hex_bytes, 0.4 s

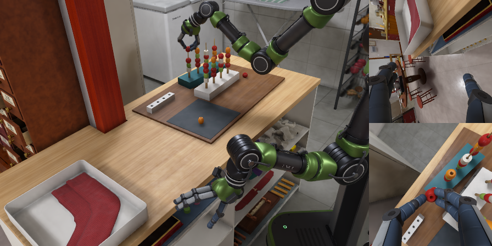R -20 637 1627, -16 93 34, 99 15 4, 15, tips 0 -16 145, 12 16 146, -12 16 147. L -13 759 659, -78 60 -20, 58 80 15, 126, tips 0 75 145, 12 -74 147, -12 -74 147. Base. Camera 861, -3 56 83, 100 6 0

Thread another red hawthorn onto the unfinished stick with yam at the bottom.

82C7D980A6C56407D6FFD800800800800800800800800800800800800800800800000800800800800800800800800800800800800
